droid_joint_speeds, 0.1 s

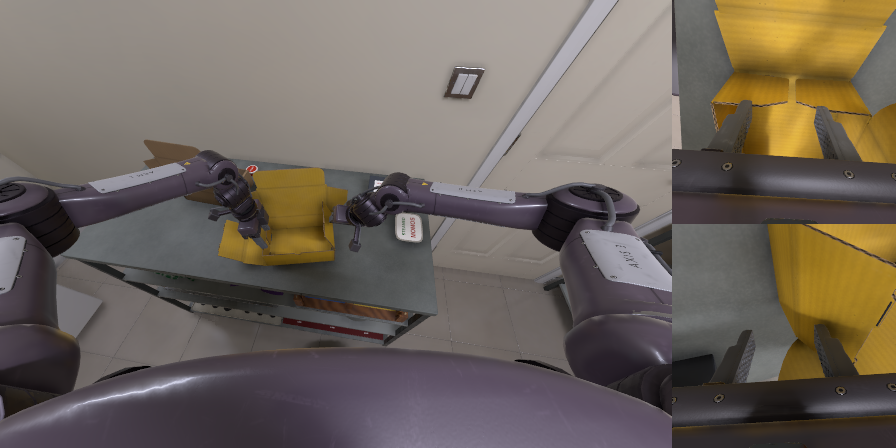R joints 74 34 -98 97 -42 -28 140, 552 -26 119, 45 30 -84, -6 95 31, 57. L joints 81 43 -104 82 -65 3 42, 518 226 84, -2 -14 -99, 100 6 -2, 60. Torso joints 858. Base. Head -1 55. Camera 127 -3 709, 57 -1 -82, -1 -100 0

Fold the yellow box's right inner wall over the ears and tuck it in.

[-0.04, -0.69, -0.05, -0.45, -0.42, -0.33, 0.24, 0.48, -0.01, -0.01, 0.00, 0.00, 0.00, -0.01, 0.01, 0.45, 0.004, 0.000, 0.000, 0.00, 0.00, 0.00]
